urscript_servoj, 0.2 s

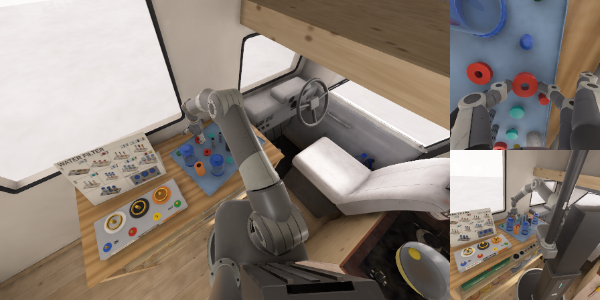R joints -20 64 13 70 -30 56 -18, 664 313 55, 0 0 -100, 77 64 0, 46, tips 0 -36 176, 30 111 168, 0 33 178, -30 111 168. Torso joints 841. Base. Camera 10 154 898, 55 -2 -84, -5 -100 0
servoj([-0.3502, 1.1122, 0.2228, 1.2134, -0.5300, 0.9816, -0.3219])
rq_move(177)
set_thumb([0.000, -0.036, 0.176])
set_index([0.030, 0.111, 0.168])
set_middle([0.000, 0.033, 0.178])
set_ring([-0.030, 0.111, 0.168])
set_torso([0.841])
set_base([0.000, 0.000, 0.0000])

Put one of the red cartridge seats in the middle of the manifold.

servoj([-0.3493, 1.0895, 0.2243, 1.2185, -0.5308, 1.0049, -0.3316])
rq_move(202)
set_thumb([0.000, -0.022, 0.172])
set_index([0.030, 0.110, 0.169])
set_middle([0.000, 0.012, 0.172])
set_ring([-0.030, 0.110, 0.169])
set_base([0.000, 0.000, -0.0002])
